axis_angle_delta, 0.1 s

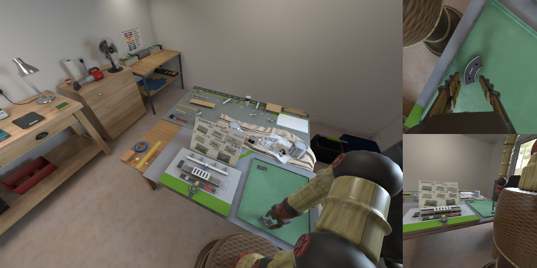R 305 -196 51, 0 0 -100, 96 27 0, 50. Base. Camera 54 198 1049, 68 8 -73, 12 -99 0

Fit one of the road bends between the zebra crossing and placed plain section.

position: 0.0 -0.1 -0.8; gripper: 5.1
base: 0.0 0.0 0.0
